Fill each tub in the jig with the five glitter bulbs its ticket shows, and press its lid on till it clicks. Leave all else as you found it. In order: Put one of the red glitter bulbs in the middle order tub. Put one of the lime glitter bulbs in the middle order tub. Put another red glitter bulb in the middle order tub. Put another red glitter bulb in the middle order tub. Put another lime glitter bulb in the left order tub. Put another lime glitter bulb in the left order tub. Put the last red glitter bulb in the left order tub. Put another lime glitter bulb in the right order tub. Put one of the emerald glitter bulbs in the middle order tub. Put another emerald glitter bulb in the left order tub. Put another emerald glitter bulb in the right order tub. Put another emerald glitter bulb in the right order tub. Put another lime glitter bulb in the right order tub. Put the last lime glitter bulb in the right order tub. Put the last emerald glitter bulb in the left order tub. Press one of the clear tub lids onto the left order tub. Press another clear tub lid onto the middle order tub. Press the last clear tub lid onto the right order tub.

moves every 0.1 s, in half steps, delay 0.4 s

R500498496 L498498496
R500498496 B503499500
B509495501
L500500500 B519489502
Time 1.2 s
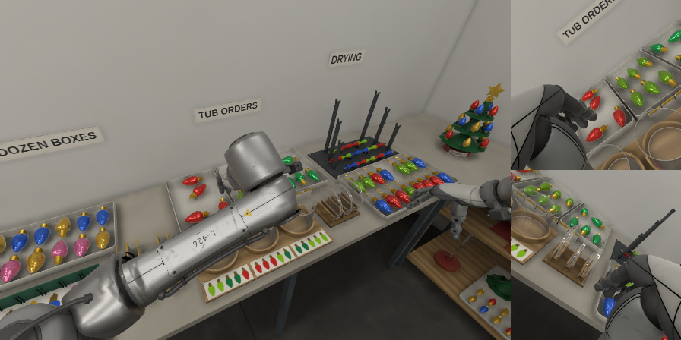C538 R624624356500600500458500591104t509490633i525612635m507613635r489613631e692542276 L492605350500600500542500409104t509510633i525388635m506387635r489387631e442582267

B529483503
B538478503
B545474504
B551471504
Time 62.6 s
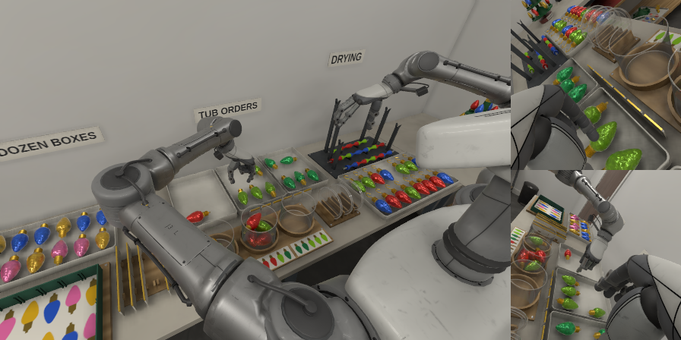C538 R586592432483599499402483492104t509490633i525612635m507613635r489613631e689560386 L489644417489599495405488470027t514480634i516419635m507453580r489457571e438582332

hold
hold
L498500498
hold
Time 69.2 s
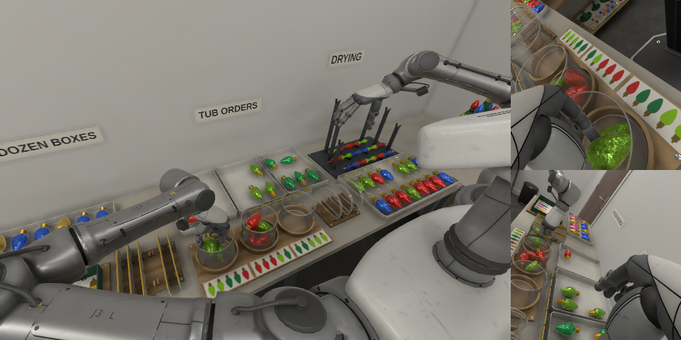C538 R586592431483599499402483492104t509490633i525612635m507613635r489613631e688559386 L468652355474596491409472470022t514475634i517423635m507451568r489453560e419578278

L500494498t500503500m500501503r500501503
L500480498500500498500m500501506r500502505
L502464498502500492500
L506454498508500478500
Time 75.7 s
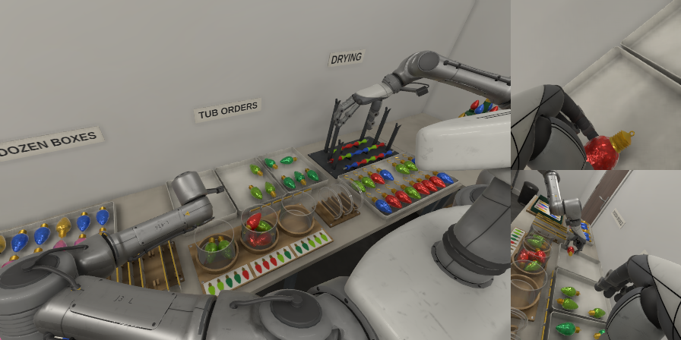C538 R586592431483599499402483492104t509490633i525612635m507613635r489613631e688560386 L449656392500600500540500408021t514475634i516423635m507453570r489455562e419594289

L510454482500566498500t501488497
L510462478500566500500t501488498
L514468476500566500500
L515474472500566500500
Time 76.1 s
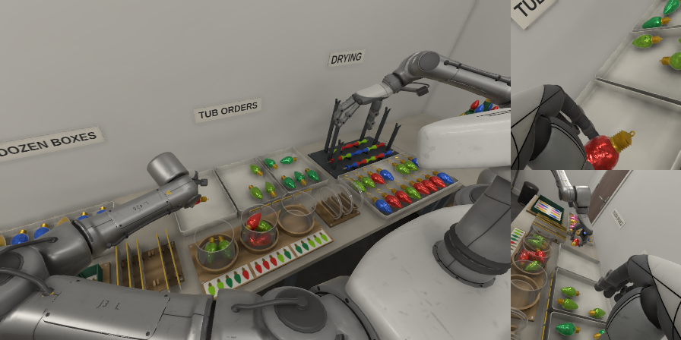C538 R586592431483599499402483492104t509490633i525612635m507613635r489613631e689560386 L450641391500600500497500400022t514475634i517422635m507452568r489454560e419580283

L519480470498566498500
L519486468498566498500
L521490468498566498500
L521492466498566500500
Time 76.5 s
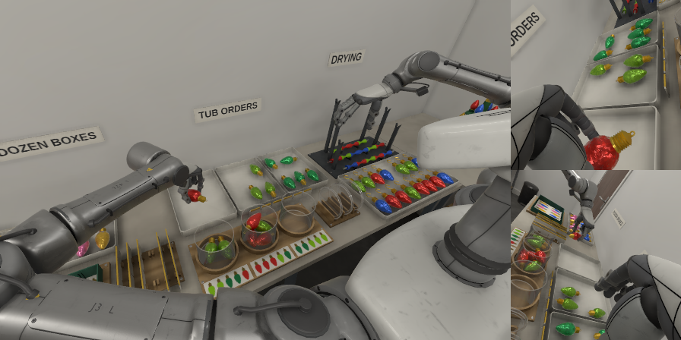C538 R586592431483599499402483492104t509490633i525612635m507613635r489613631e689560386 L452633386499600501452500412022t514475634i517423635m507452568r489453560e420573280

L521494464498568500500e501512532
L521498462498568500500e503508536
L523498462498566500500
L523500462496566500500
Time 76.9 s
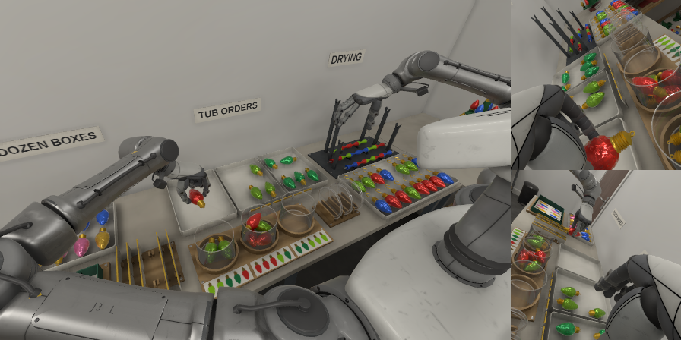C538 R586592431483599499402483492104t509490633i525612635m507613635r489613631e689560386 L456631381500600501418501443022t514475634i517423635m507452568r489453560e420574282

L521498462496566500500
L521500462496568500500
L523500462498568500500
L523502460498566500500e507506538
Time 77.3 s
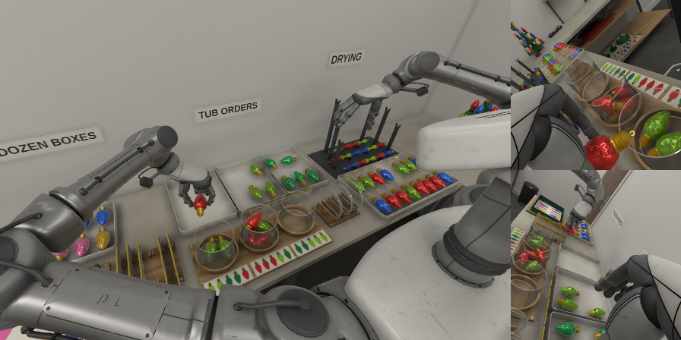C538 R586592431483599499402483492104t509490633i525612635m507613635r489613631e689560386 L460630373500600502401500486022t514475634i517423635m507452568r489453560e420575287

L523502460498566500500
L521502462498566502500
L521510462498566502500
L519520464498562502500
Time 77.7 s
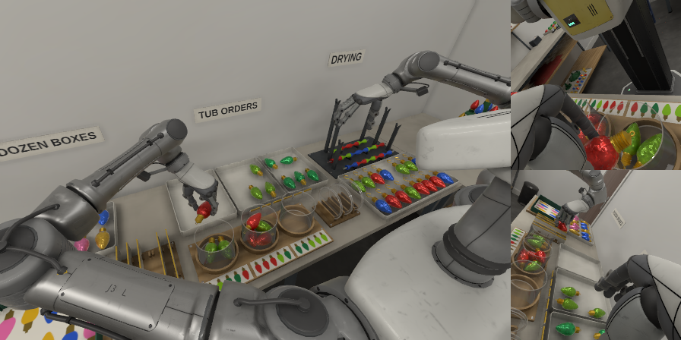C538 R586592431483599499402483492104t509490633i525612635m507613635r489613631e689560386 L465630366500600501406500533022t514475634i517423635m507452568r489453560e421578293

L517534470496550500500
L510550480496532500500e504528520
L506558488492516496500e504532518
L504556492486506492500e506534522
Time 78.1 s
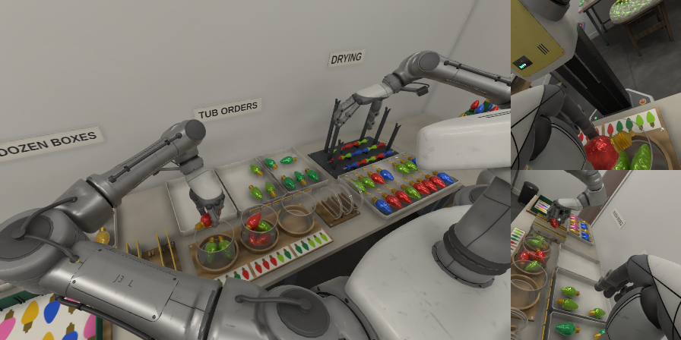C538 R586592431483599499402483492104t509490633i525612635m507613635r489613631e689560386 L469631359500600501430499571022t514475634i517423635m507452568r489453560e422579299

L504552492482500488500
L504550492478500486500
L504544492480500488500
L504534494484500492500
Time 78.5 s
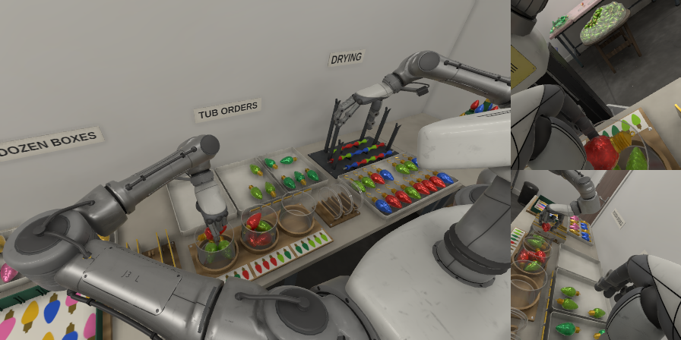C538 R586592431483599499402483492104t509490633i525612635m507613635r489613631e689560386 L471641355502600497446504584022t514475634i517423635m507452568r489453560e423584303

L502520494492500494500
hold
L500498498500500500500
hold
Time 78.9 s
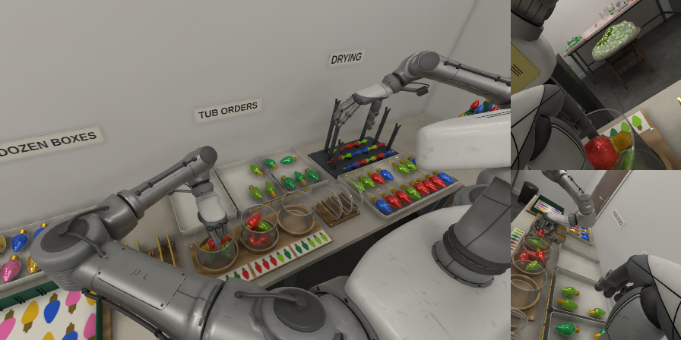C538 R586592431483599499402483492104t509490633i525612635m507613635r489613631e689560386 L472651354511598483447521582022t514475634i517423635m507452568r489453560e424592307

hold
L500500498
hold
Ri498500500m499486499r500495501
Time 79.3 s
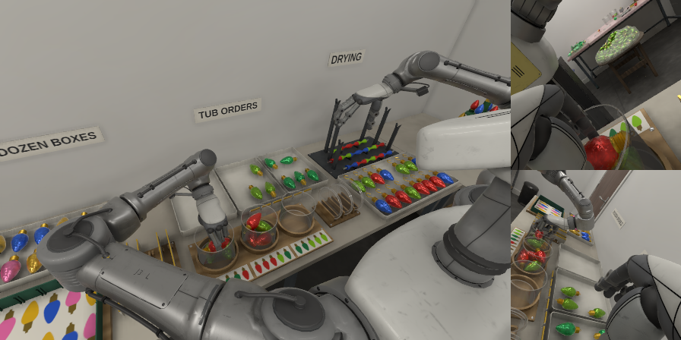C538 R586592431483599499402483492104t509490633i525612635m507613635r489613631e689560386 L473653353513597480448524582022t514475634i517423635m507452568r489453560e424595308

Ri495500500m498458489r499471498
Ri493500500m499440463r499437474
Ri494500499m501451448r501437447
Rm502476457r504464446
Rm501494479r504490468
Rm501499494r499499488
